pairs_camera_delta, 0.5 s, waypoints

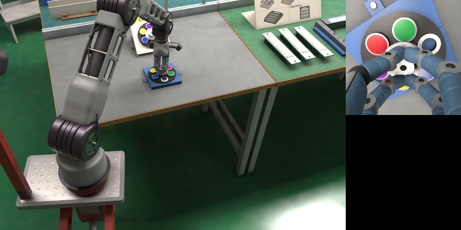R -51 -219 1637, -1 69 72, -17 71 -69, 0, tips 20 -4 147, 18 7 146, -18 4 146, -18 -1 145. Base. Camera 1084, 1 -70 -72

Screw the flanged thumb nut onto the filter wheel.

position x=+0 y=+0 z=+0 rotation rx=+0.0 ry=-0.1 rz=+0.1 grip=+21 thumb thumb_x=-2 thumb_y=-14 thumb_z=+0 index index_x=+0 index_y=+11 index_z=+1 middle middle_x=+0 middle_y=+15 middle_z=+1 ring ring_x=+0 ring_y=-18 ring_z=+2 | base forward=-1 left=+0 turn_left=+0.0
